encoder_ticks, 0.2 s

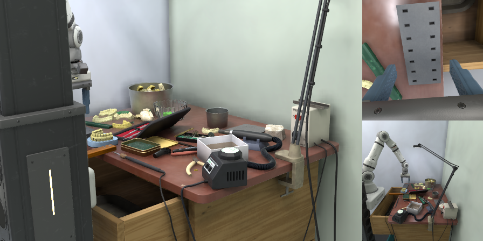R joints 46 23 125 0 32 -51, 350 -301 66, 0 0 -100, -8 100 0, 76. Torso joints 421. Base. Camera -1098 339 469, 78 -56 -27, -58 -81 -2
2573,2309,3474,2050,2409,1472,76,421,0,0,2048

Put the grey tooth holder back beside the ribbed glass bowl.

2575,2330,3477,2051,2385,1469,76,421,0,0,2048
